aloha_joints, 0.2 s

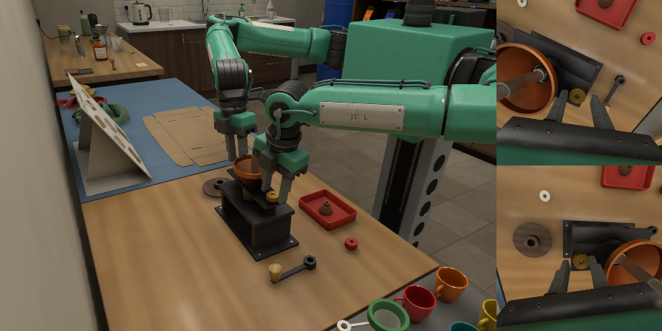R joints 100 29 -100 97 -79 76 57, 596 -71 158, 0 14 -99, -15 98 14, 33. L joints 100 32 -101 95 102 -77 -110, 609 100 156, -1 -14 -99, -16 98 -14, 40. Torso joints 628. Base. Camera 1009 592 568, -49 -73 -48, -83 55 1
[1.741, 0.558, -1.761, 1.663, 1.777, -1.336, -1.915, 0.36, 1.744, 0.514, -1.754, 1.691, -1.378, 1.322, 0.992, 0.30, 0.628, 0.000, 0.000, 0.000]

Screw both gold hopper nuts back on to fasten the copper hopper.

[1.768, 0.552, -1.798, 1.662, 1.798, -1.314, -1.435, 0.36, 1.720, 0.515, -1.723, 1.687, -1.397, 1.350, 0.510, 0.36, 0.627, 0.000, 0.000, 0.000]
